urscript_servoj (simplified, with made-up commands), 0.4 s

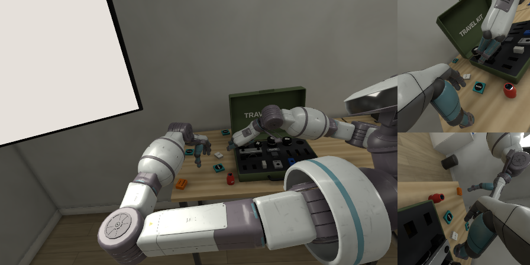R joints 100 17 -68 111 51 -65 -24, 678 230 946, 60 10 -79, -16 99 0, 48, tips 21 11 153, 21 105 155, 9 54 93. L joints 73 81 -35 114 88 -60 -3, 658 418 934, 1 -1 -100, -85 53 -1, 78, tips 21 -8 153, 34 -107 154, 9 -107 155. Torso joints 348. Base. Camera -223 477 1601, 86 -6 -51, -15 -98 -14
right: servoj([1.7517, 0.2895, -1.1836, 1.9371, 0.8978, -1.1426, -0.4178])
right: rq_move(152)
right: set_thumb([0.021, 0.011, 0.153])
right: set_index([0.021, 0.105, 0.155])
right: set_middle([0.009, 0.054, 0.093])
left: servoj([1.2762, 1.4211, -0.6141, 1.9931, 1.5389, -1.0464, -0.0501])
left: rq_move(87)
left: set_thumb([0.021, -0.008, 0.153])
left: set_index([0.034, -0.107, 0.154])
left: set_middle([0.009, -0.107, 0.155])
set_torso([0.348])
set_base([0.000, 0.000, 0.0000])

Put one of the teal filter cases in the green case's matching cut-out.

right: servoj([1.7151, 0.1199, -1.2486, 1.7756, 0.7766, -1.0938, -0.3988])
right: set_index([0.022, 0.105, 0.155])
left: servoj([1.1440, 1.6087, -0.6418, 1.8746, 1.7700, -0.8574, -0.3085])
set_base([0.000, 0.000, 0.0001])
